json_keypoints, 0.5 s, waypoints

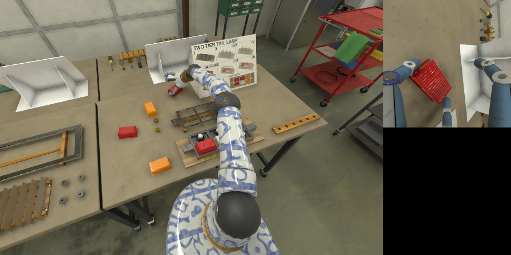R 855 23 901, 62 37 -70, 76 -50 41, 117, tips 0 -66 147, 58 33 147, -58 33 147. Base. Camera 12 132 1547, 59 -16 -79, -26 -97 0
{"arm": {"points": [780.8, -20.8, 984.2, 802.8, 57.4, 872.4, 907.2, -10.9, 929.2], "thumb": [0.0, -66.4, 146.9], "index": [57.6, 33.4, 146.8], "middle": [-57.6, 33.3, 146.8]}, "base": [0.0, 0.0, 0.000]}

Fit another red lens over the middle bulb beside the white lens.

{"arm": {"points": [781.9, -20.3, 975.1, 807.6, 56.1, 865.1, 905.9, -8.2, 919.8], "thumb": [0.0, -59.9, 146.9], "index": [53.1, 30.9, 146.8], "middle": [-53.1, 30.8, 146.8]}}
